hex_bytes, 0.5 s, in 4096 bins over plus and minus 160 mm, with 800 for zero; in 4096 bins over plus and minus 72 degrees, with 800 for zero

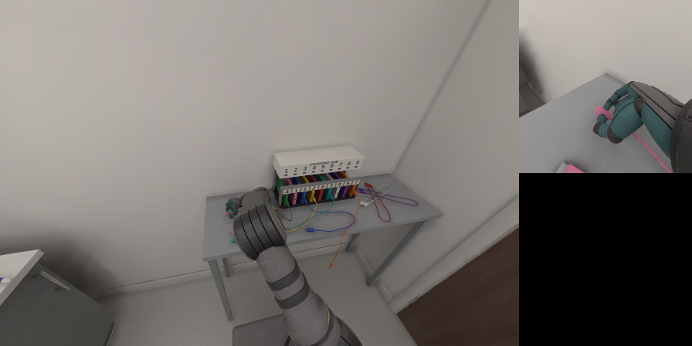R -140 609 518, -47 85 -24, -45 0 89, 3, tips 15 27 90, 16 49 91, 5 38 53. Base. Camera 1503, 0 59 81, 100 0 0

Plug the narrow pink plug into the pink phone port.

7A07365A680B8BA901FFF80C8257EE8057CE7F5800800800800800800
